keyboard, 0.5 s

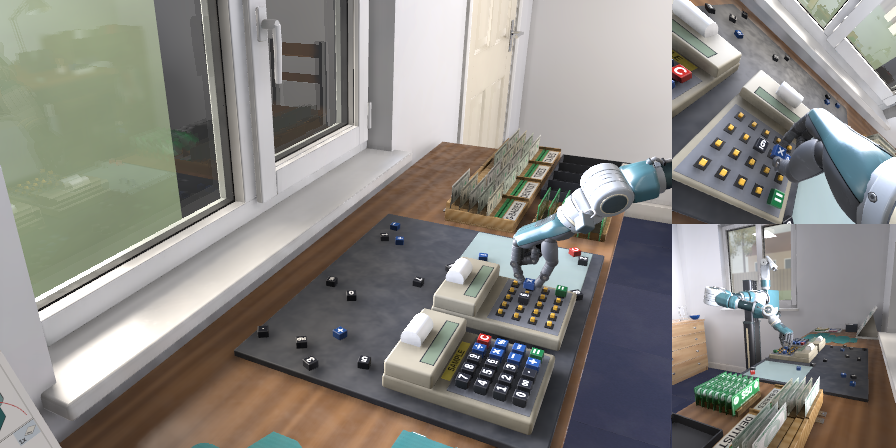R 362 581 1006, 0 100 0, -88 0 47, 7, tips 15 30 124, 16 60 125, 7 45 63, -10 42 56, -22 42 51. Base. Camera 1413, -1 42 91, 100 1 0

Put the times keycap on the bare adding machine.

> a2 f11 w1 e2 x7
